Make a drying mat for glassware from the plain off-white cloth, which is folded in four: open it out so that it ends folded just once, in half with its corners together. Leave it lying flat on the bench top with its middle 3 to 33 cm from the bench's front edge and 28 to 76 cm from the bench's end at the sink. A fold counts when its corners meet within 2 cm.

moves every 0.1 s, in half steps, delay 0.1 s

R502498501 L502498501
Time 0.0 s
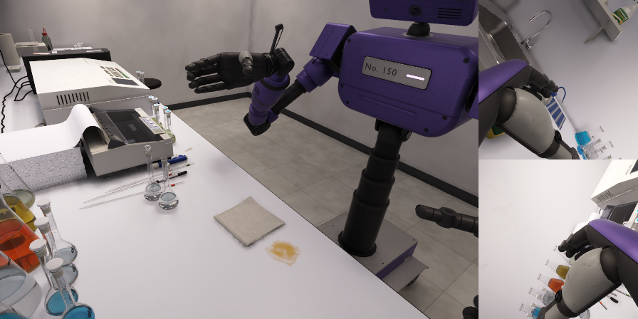C530 R484557491470500404405510529168t526482716i537682718m507683719r478684713l451681680e531651620 L594593337401496512512496599168t526518716i537318718m507317719r478316713l451319680e746674420

Ri499500500m500497500
Ri496500500m500466497r500482502l500496502
Ri493500499m501423474r501428488l503461511
Ri492500499m503406433r503397448l510407492
Ri494501499m503433425r504413407l513395443
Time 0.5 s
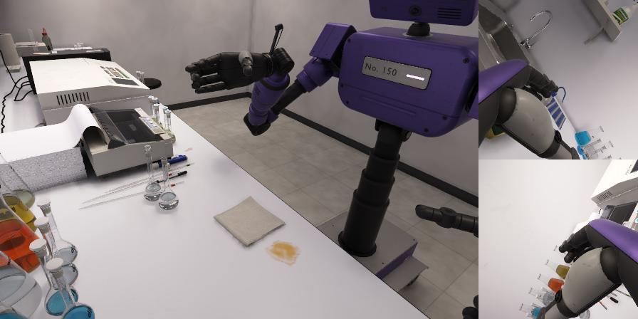C530 R484557491471500404405510529155t526482716i533682718m507643714r478656714l452669685e531651620 L594593337401496512512495599168t526518716i537318718m507317719r478316713l451319680e746674420

Rm503472447r504461420l509433421
Rl502482438
Rm501498489l500501477
Rm500500492r500500497l502500494
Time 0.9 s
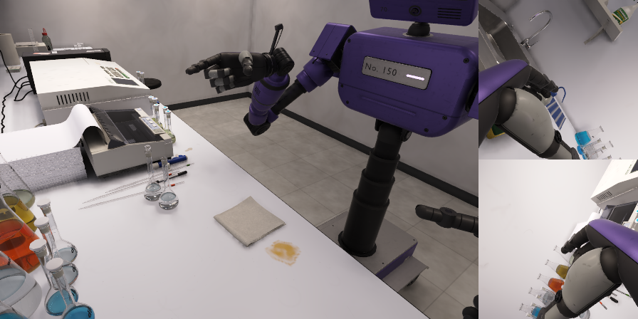C530 R484557491470500404405510529122t526481716i527683717m511576638r483570619l463566614e531651620 L594593337401496512512495599168t526518716i537318718m507317719r478316713l451319680e746674420

Rr500500498l501500497
Rl501500497
hold
Rl500501498
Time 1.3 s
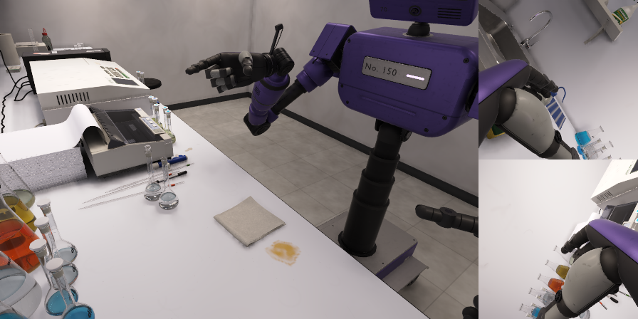C530 R484557491470500404405510529122t526481716i527683717m511576630r483570616l463567607e531651620 L594593337401496512512495599168t526518716i537318718m507317719r478316713l451319680e746674420

Rl500501498 Li497500500m500522499r500509501l500501500
Li494500500m500568482r500548497l502526510
Li491500499m502597441r502602459l509579502
Li493500499m504577417r504599415l513608460
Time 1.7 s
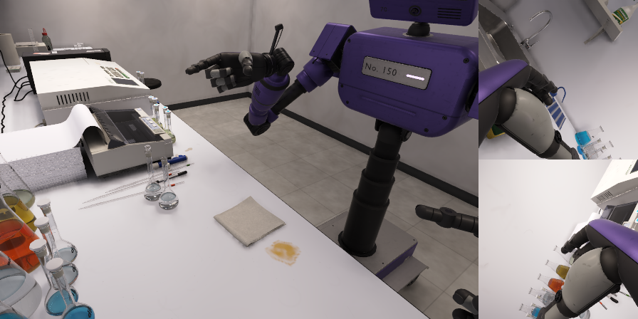C530 R484557491470500404405510529122t526481716i527683717m511576630r483570616l463568605e531651620 L594593337401496512512495599150t526518716i532318718m507367710r477350713l452336687e746674420

Lm503536434r507556410l510580420
Lr503512447l507529427
Lm501501492l500500462
Lr500500496l501499494
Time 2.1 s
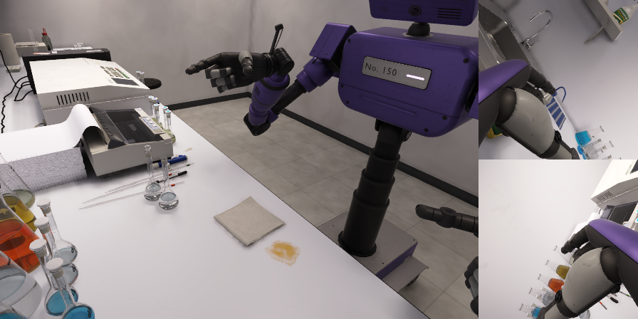C530 R484557491470500404405510529122t526481716i527683717m511576630r483570616l463568605e531651620 L594593337401496512512495599121t526519716i527318717m511424632r483430618l462433611e746674420

Lr500499498l501500497
Lm500500499l501499497
Ll501499497
R504498502t500502501i499491502 L503498503t500498501i499508502
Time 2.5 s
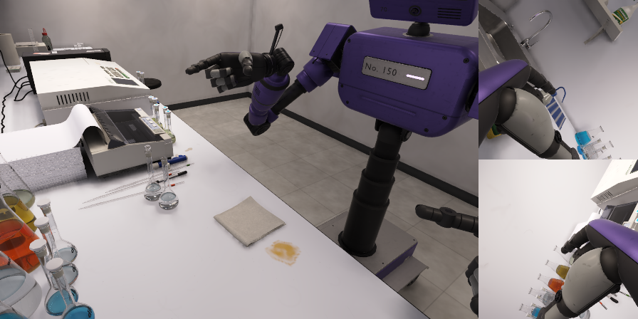C530 R484557491470500404405510529122t526481716i527683717m511576630r483570616l463568605e531651620 L594593337401496512512495599122t526519716i527318717m511424630r483430616l463432605e746674420

R506508496505496504500t500510501i499482502 L494502515495504496500t500490502i499518502
R507520488512490507500t500513502i500482502 L482508527489508491500t500487502i500518502
R508530482516486509500t500513501i500487500 L474510535486510487500t500487501i500512500
R509534480518486510500i500488500e491486551 L471512538485510485500i500511500
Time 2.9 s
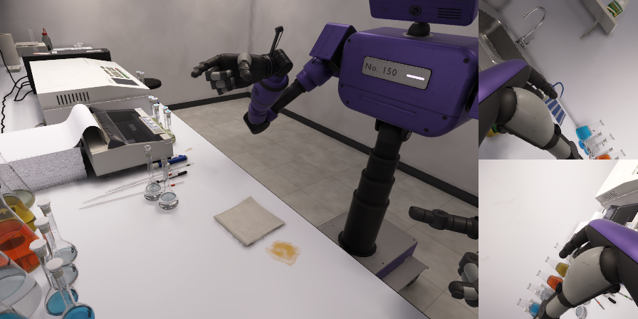C530 R485560489475504403403505525103t526491717i526664720m511576630r483570616l463568605e530651623 L591595341401501516516500599102t526509718i526337720m511424630r483430616l463432605e748673418

R510536481518486510500i500488500e491482551 L471512542485512485500i500511500
R510534481518484510500i500488500e491482546 L471512542484512487500i500512500
R510534481518484510500t500503498i500488500e489480541 L472512540484512487500t500497498i500511500
R511534479518484510500t500510500i500488500e484476537 L469514541485514485500t500491500i500511500
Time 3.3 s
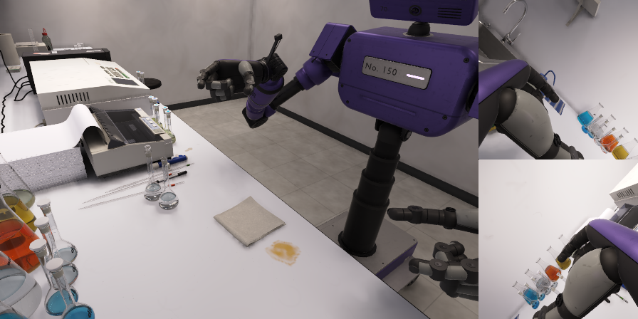C530 R488569484485516402401494514089t527497718i526649719m511576630r483570616l463568605e529647633 L584599350404514523524510597089t527503718i526351720m511424630r483430616l463432605e752668410

R511532479517484512500t500512500i500488500e484472532 L469512543483514484500t500489500i500512500
R511534479519484512500t500512500i500490500 L471512542483512484500t500489500i500512500
R511534479519484510500t500511500i500495500 L471510542485512485500t500490500i500505500
R509534478518484510500t500511500i500497500 L469512543485512485500t500489500i500504500
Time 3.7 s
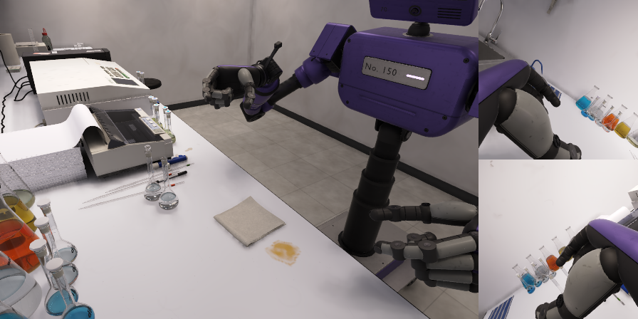C530 R490578478494528404401484501068t527511718i526635719m511576630r483570616l463568605e525641641 L576604360409529529534518592069t527490718i526366720m511424630r483430616l463432605e753662400

R509532478518486510500t500511500 L469512543483512484500t500489500
R511534479518486510500t500511500 L469512543483514484500t500489500
R512534477518484510500t500511500 L470510544485514485500t500489500
R512532477519484510500t500504499i500493499m500500499r500501499l501501498 L470510544484514487500t500499500i500503500l500500499
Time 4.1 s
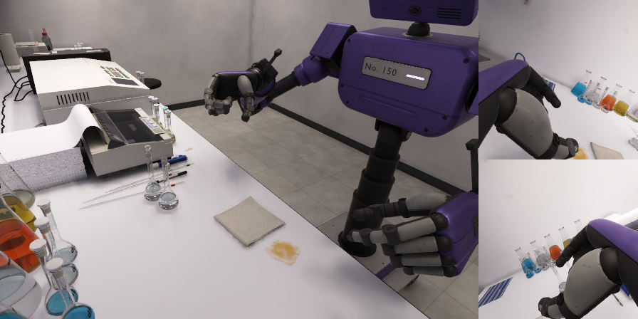C530 R493586473502541409403477488054t527525718i526633720m511576630r483570616l463568605e521635645 L569608369416543532545524586054t527476718i526367720m511424630r483430616l463432605e749655391

R512534477519484510500t499500500i500499500m500500501l501501499e476464496 L469510543484512487500t500491499i501512498m500500497r500500497l500499497
R512532477518486510500t500502500i500497500m500501500e475466493 L469510543484512487500t500496500i500499500m499500500r499500500l500500499
R510532476518486510500t500514499i501489499m500500496r500500497l500500497e478472486 L468510545485512485500i500496500m500500501l500500501
R512534477518484510500t500501500i500501500m500501500r500500501l500499500e479476482 L468512545485512485500i499493501m500500502
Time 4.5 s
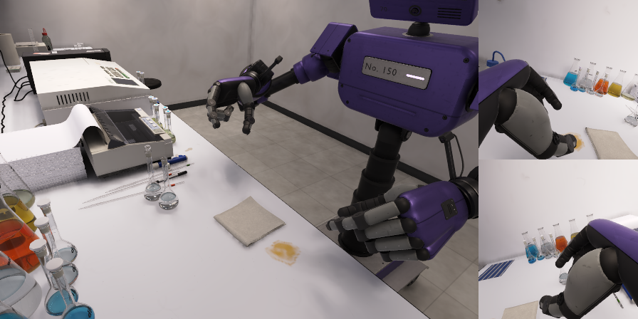C530 R495595468508554416408473474048t526529718i527630719m511576630r483571615l463569604e516628645 L562612379424556533556529578045t527469718i527372719m511424629r483430615l463431603e742649382

R510532476518484510500t500499500m500500501e480478481 L468510545484514487500
R512534477518486510500t500495501i499508501m500500503r500500502e481476474 L468512545484514487500
R513532475517486512500 L466510544484512487500
R513532475517486512500 L466510544484512487500
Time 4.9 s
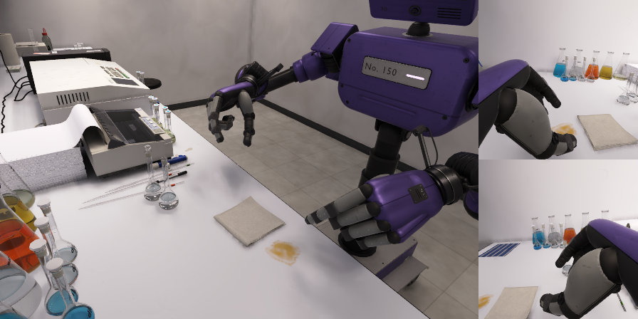C530 R498604463513566426414470459047t526531718i527632720m511576630r483571616l463568604e512622642 L555617388435569532566531569047t527469718i526367720m511424630r482430616l462432605e731644375

R513532475518484510500 L467510547484514487500
R514532473518484510500 L467512547484514487500
R515534474517486512500 L465512546484512487500
R515534474517486512500 L464512548484512487500
